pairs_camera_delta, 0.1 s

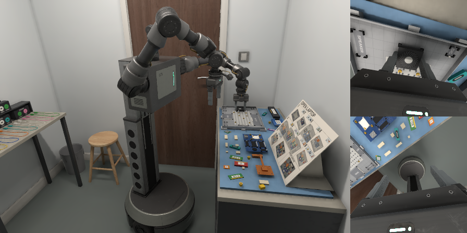R 211 -92 1185, 4 91 40, -50 37 -78, 110. L 513 -59 1753, 5 91 41, 98 3 -18, 55. Base. Camera 1509, -4 -91 -40

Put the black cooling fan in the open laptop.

R: position x=+0 y=+0 z=+0 | L: position x=-1 y=+4 z=+2 rotation rx=+0.0 ry=+0.1 rz=+0.1 grip=-5 | base forward=+0 left=+0 turn_left=+0.0
